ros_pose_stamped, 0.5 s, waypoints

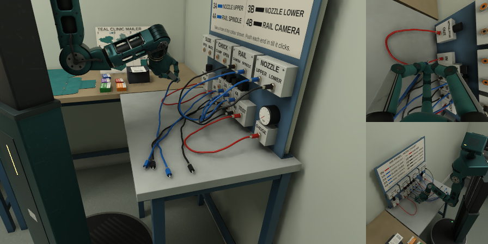R 440 -105 146, 75 -9 -65, 23 -89 39, 0, tips 0 -11 150, 0 0 145, -10 6 151. Base. Camera -360 -697 444, 73 50 -46, 57 -82 2
pose: {position: {x: 0.4398, y: -0.1055, z: 0.1456}, orientation: {x: 0.889, y: 0.190, z: 0.394, w: 0.133}}
gripper: {position: 0.0000}
thumb: {thumb_x: 0.0000, thumb_y: -0.0109, thumb_z: 0.1498}
index: {index_x: 0.0003, index_y: 0.0001, index_z: 0.1450}
middle: {middle_x: -0.0104, middle_y: 0.0060, middle_z: 0.1507}
base: {forward: 0.0000, left: 0.0000, turn_left: 0.000}

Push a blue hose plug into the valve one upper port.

pose: {position: {x: 0.4812, y: -0.1724, z: 0.1434}, orientation: {x: 0.910, y: 0.025, z: 0.362, w: 0.203}}
gripper: {position: 0.0189}
thumb: {thumb_x: 0.0000, thumb_y: 0.0116, thumb_z: 0.1354}
index: {index_x: -0.0183, index_y: -0.0109, index_z: 0.1281}
middle: {middle_x: 0.0201, middle_y: -0.0115, middle_z: 0.1242}
